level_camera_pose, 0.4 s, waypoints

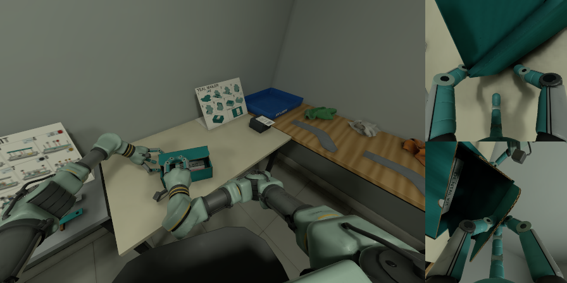R -141 421 378, -25 14 96, -4 -99 13, 0, tips 0 -6 146, 4 6 146, -5 6 146. L -286 573 500, 56 79 26, 17 20 -96, 71, tips 0 43 147, 37 -22 146, -38 -21 147. Base. Camera 1413, 0 65 76, 100 0 0
R465605345475514596496401513000t500500500i500500500m500500500 L429643375556579526517520404071t500500500i500500500m500500500 B500500500

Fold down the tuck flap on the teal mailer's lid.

R462600353474505596499400505045t500531476i466477464m534477464 L429643377555579526517520404072i507512499
